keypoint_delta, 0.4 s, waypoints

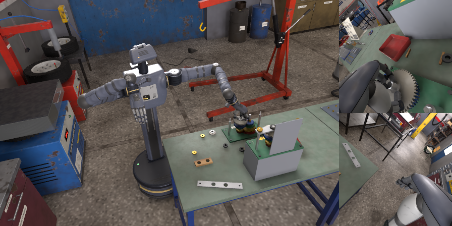R -231 819 1089, 0 100 0, 33 0 -94, 96, tips 15 -12 123, 21 106 124, 4 106 125, -13 107 122, -28 104 102. L 409 1101 1325, 0 100 -1, -92 0 39, 12, tips 17 -27 108, 18 -64 109, 7 -45 62, -10 -42 56, -22 -42 51. Base. Camera 1230, -5 60 80, 100 9 0

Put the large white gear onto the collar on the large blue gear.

R499500500 L499502499512501498489501508t500493497i501507497m500500501r500500500l500500500 B500500500
